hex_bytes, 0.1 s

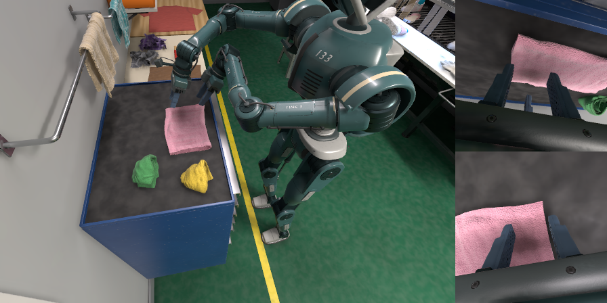R -198 616 738, -35 92 -17, -22 10 97, 46. L -84 614 754, -53 82 -21, 25 -9 -96, 46. Base. Camera 1639, 3 79 62, 100 -4 0

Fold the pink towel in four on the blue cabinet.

7F480783A80080080094C8207E882B80080080095C800800800
